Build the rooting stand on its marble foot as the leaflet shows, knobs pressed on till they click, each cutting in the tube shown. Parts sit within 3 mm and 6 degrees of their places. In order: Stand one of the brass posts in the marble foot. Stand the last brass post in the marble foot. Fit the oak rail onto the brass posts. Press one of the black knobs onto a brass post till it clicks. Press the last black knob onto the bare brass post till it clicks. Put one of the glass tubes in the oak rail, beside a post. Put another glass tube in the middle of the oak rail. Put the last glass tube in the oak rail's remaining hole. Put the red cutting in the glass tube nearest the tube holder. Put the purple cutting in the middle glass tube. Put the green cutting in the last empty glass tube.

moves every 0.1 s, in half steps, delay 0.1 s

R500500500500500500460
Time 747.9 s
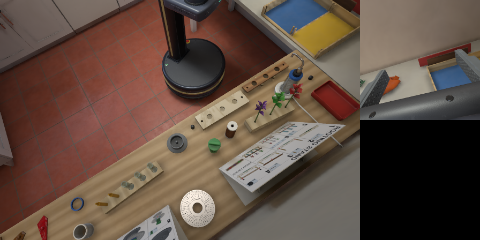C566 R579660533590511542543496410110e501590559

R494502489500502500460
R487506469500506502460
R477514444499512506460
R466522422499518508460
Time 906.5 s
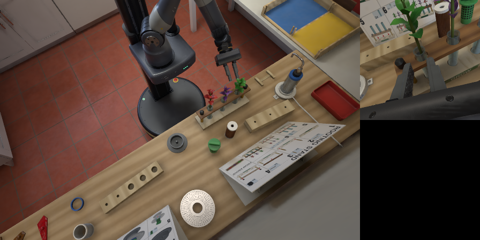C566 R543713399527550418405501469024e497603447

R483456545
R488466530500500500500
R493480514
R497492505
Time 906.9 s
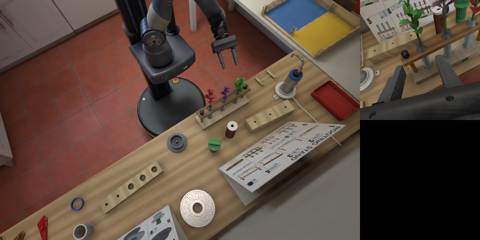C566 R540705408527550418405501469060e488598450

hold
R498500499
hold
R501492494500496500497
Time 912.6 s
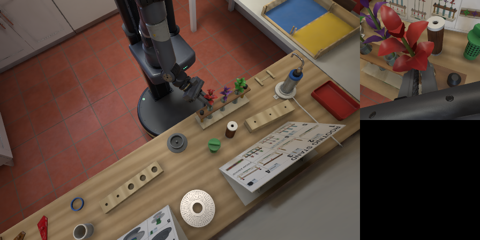C566 R516716364574556461460489409006e466600404

hold
hold
R500500500
hold
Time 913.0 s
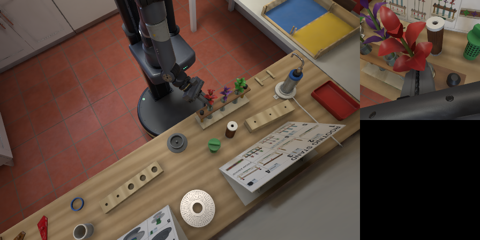C566 R516716364574555461460489409004e466600404

R499500502500500500509
hold
hold
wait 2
R499496497502500501500
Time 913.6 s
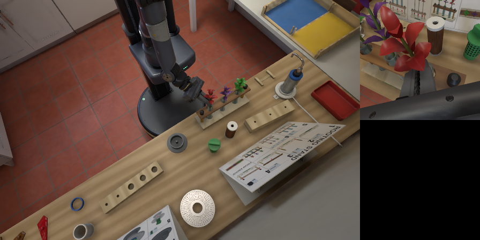C566 R516716364574555461460489409005e466600404

R499492497506500501500
R499492497506500501500
R498496499506500501500
R498498499506500501500
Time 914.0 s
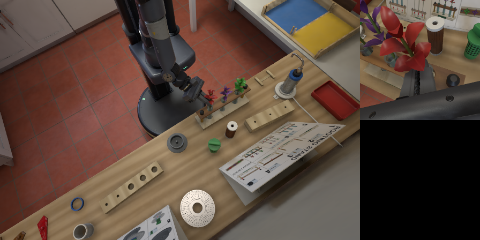C566 R516715364573558464460493409005e464599407

R499500497505500498500
R499504497
R500506500503500499500
R499504502
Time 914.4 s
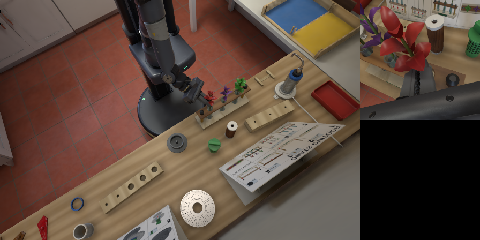C566 R516715364574558465460496408005e464599406

hold
hold
hold
R500500500500500500517
hold
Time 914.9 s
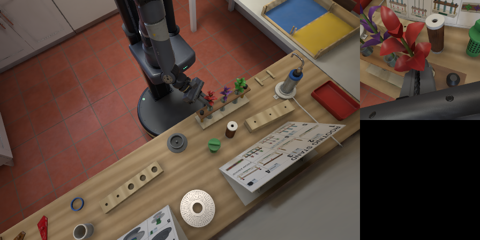C566 R516715364574558465460496408007e464600405

hold
hold
R495498502
R483492508
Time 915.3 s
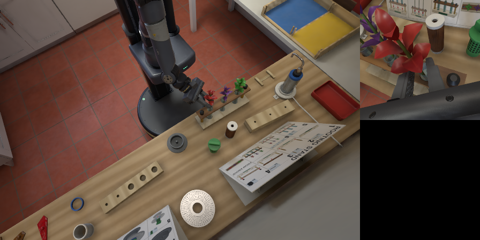C566 R516715364574558466460496408022e464600405

R466486515500500500538
R443476526
R427468534503500499500
R417464536504500497500
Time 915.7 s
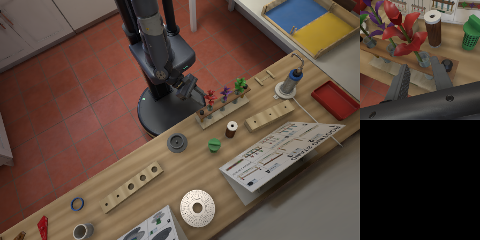C566 R504711369574558466460497408045e456595413

R419464535504500497500
R438472528504500497500
R459484521
R481494508
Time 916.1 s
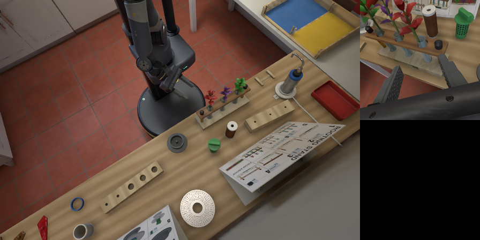C566 R490705375575557467460500408060e449592425

hold
R498498499
hold
R500500500
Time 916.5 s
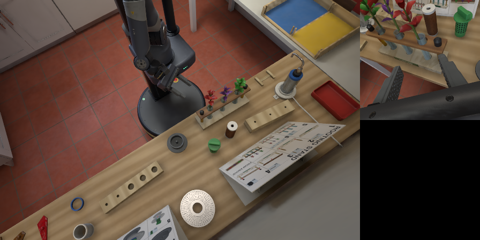C566 R489704375575558467460500408060e448592426

hold
hold
hold
hold
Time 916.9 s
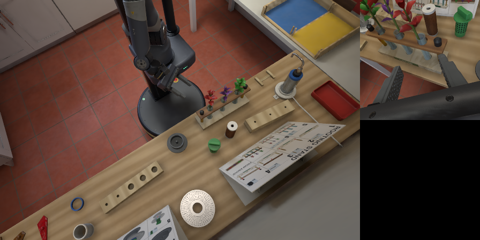C566 R490704375575558467460500408060e448592425

hold
hold
hold
hold
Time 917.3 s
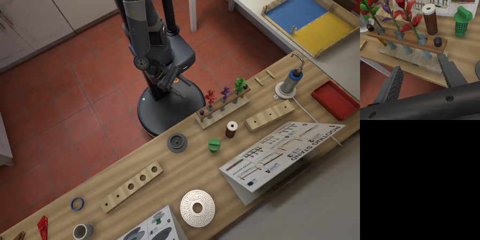C566 R490704375575558467460500408060e448592425

hold
hold
hold
hold
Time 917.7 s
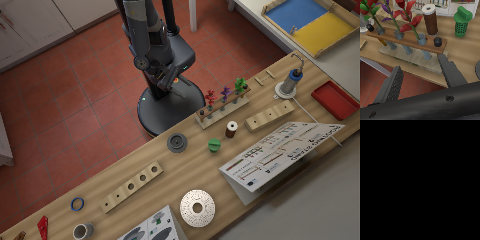C566 R490704375575558467460500408060e448592425

done
